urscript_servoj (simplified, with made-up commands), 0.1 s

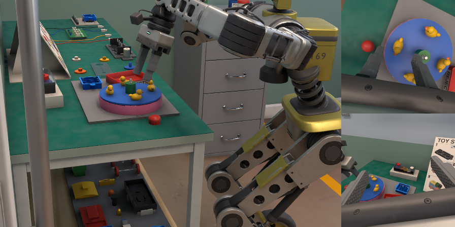R joints 58 41 -15 138 -122 72 19, 420 -109 300, 77 64 -7, 63 -74 22, 110. L joints 115 49 -96 112 -91 95 87, 454 217 116, 33 16 -93, 43 -90 0, 51. Torso joints 234. Base. Camera 458 1466 514, -6 -92 -38, -100 5 3
right: servoj([1.0097, 0.7086, -0.2545, 2.4109, -2.1219, 1.2644, 0.3317])
right: rq_move(0)
left: servoj([2.0058, 0.8514, -1.6756, 1.9622, -1.5964, 1.6553, 1.5228])
left: rq_move(137)
set_torso([0.234])
set_base([0.000, 0.000, 0.0000])

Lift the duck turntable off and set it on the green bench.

left: servoj([1.9968, 0.8618, -1.6396, 2.0372, -1.6975, 1.5407, 1.3146])
